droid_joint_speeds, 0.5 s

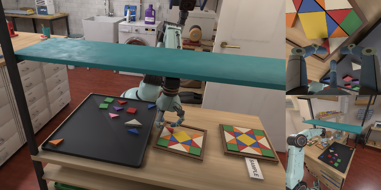R joints 49 18 77 9 76 94, 374 -385 40, -3 -2 -100, -82 -58 4, 38, tips 0 -27 133, 24 14 133, -24 13 132. Torso joints 50. Base. Camera 776 -973 547, -59 66 -47, 73 69 4

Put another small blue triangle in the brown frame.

[0.19, 0.05, -0.01, 0.06, 0.00, -1.88, 0.73, 0.000, 0.000, 0.000, 0.000, 0.000, 0.000, 0.000, 0.000, 0.000, 0.000, 0.000, 0.000, 0.000]
